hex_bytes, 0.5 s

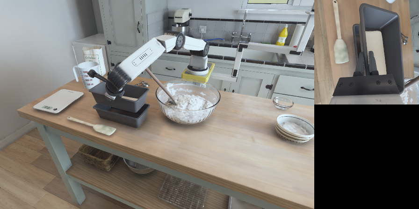R -206 391 671, -39 71 59, 36 -48 80, 10. Camera 542, -1 54 84, 100 2 0

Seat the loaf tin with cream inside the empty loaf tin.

72273593A7FE7E07EAFFA
